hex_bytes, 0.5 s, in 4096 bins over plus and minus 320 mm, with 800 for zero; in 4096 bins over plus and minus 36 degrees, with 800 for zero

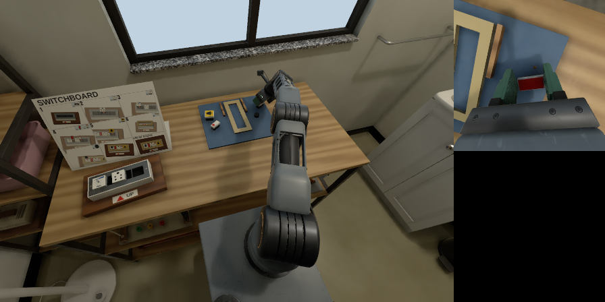R 172 661 787, -34 86 38, 74 0 68, 44. Base. Camera 713, 0 82 57, 100 0 0

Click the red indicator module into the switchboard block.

8337B878B800800800A03800800800
